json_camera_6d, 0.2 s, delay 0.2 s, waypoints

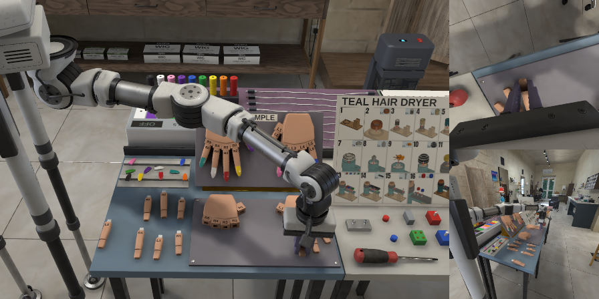R 187 239 944, -2 77 64, -100 -5 3, 15. Base. Camera 1665, 2 -77 -64
{"arm": {"position": [0.187, 0.239, 0.944], "rotation": [-0.056, 0.636, -0.769, -0.998, -0.052, 0.030], "gripper": 0.015}, "base": [0.000, 0.000, 0.000]}

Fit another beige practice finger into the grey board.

{"arm": {"position": [0.188, 0.238, 0.945], "rotation": [-0.054, 0.639, -0.767, -0.998, -0.046, 0.032], "gripper": 0.020}, "base": [0.000, 0.000, 0.000]}
